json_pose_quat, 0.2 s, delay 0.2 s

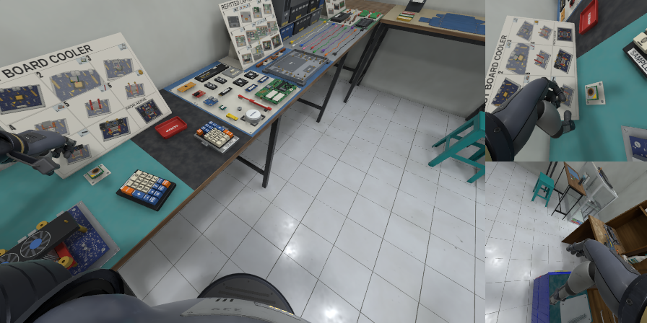R 108 -700 1008, 0 0 -100, 53 -85 0, 96, tips 15 -12 123, 21 106 124, 4 106 125, -13 107 122, -28 104 102. L 356 549 935, -1 37 -93, -100 -2 0, 11, tips 17 -28 106, 18 -66 108, 6 -44 74, -10 -40 66, -22 -39 60. Base. Camera 124 12 1337, 61 10 -78, 16 -99 0
{"right": {"position": [0.108, -0.700, 1.008], "rotation": [0.000, -0.962, -0.275, 0.000], "gripper": 0.096, "thumb": [0.015, -0.012, 0.123], "index": [0.021, 0.106, 0.124], "middle": [0.004, 0.106, 0.125], "ring": [-0.013, 0.107, 0.122], "little": [-0.028, 0.104, 0.102]}, "left": {"position": [0.356, 0.549, 0.935], "rotation": [0.131, -0.701, 0.688, 0.134], "gripper": 0.011, "thumb": [0.017, -0.028, 0.106], "index": [0.018, -0.066, 0.108], "middle": [0.006, -0.044, 0.074], "ring": [-0.010, -0.040, 0.066], "little": [-0.022, -0.039, 0.060]}, "base": [0.000, 0.000, 0.000]}

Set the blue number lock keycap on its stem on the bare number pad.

{"right": {"position": [0.109, -0.700, 1.007]}, "left": {"position": [0.297, 0.651, 0.935], "rotation": [0.182, -0.643, 0.726, 0.164], "gripper": 0.012, "middle": [0.006, -0.044, 0.075], "ring": [-0.010, -0.040, 0.067], "little": [-0.021, -0.039, 0.060]}}
